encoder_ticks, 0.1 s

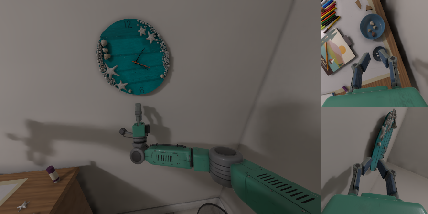R joints 68 1 89 68 -88 90 23, 599 39 341, 41 0 91, -91 1 41, 17. L joints 148 48 -7 84 105 52 89, 481 742 174, 7 45 -89, 99 -16 0, 25. Torso joints 244. Base. Head -7 23. Camera 136 -6 533, 91 -11 -40, -12 -99 0
2824,2056,3065,2818,1051,3071,2306,17,3731,2596,1970,2998,3247,2642,3056,25,244,0,0,2048,1968,2313

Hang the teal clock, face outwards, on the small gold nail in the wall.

2778,2091,3060,2951,1071,3076,2210,54,3730,2596,1970,2999,3246,2641,3058,25,245,0,0,2048,1968,2313
